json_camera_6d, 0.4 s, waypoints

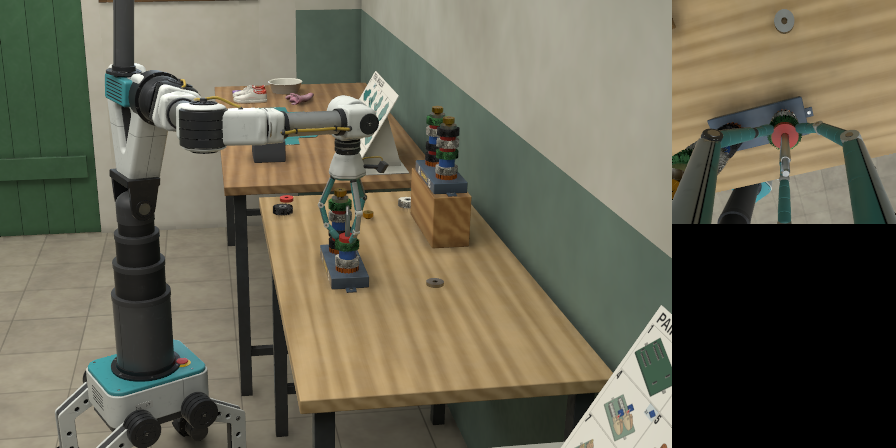R 26 26 2257, 0 94 34, -59 27 -76, 36, tips 0 -24 198, 23 13 200, -20 12 200. Base. Camera 917, 0 -94 -34
{"arm": {"position": [0.026, 0.026, 2.257], "rotation": [0.807, 0.201, -0.556, -0.591, 0.275, -0.758], "gripper": 0.036, "thumb": [0.000, -0.024, 0.198], "index": [0.023, 0.013, 0.200], "middle": [-0.020, 0.012, 0.200]}, "base": [0.000, 0.000, 0.000]}

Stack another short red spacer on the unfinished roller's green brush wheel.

{"arm": {"position": [0.026, -0.006, 2.245], "rotation": [0.806, 0.203, -0.556, -0.592, 0.281, -0.755], "gripper": 0.051, "thumb": [0.000, -0.033, 0.200], "index": [0.030, 0.017, 0.200], "middle": [-0.030, 0.018, 0.199]}, "base": [0.000, 0.000, 0.000]}
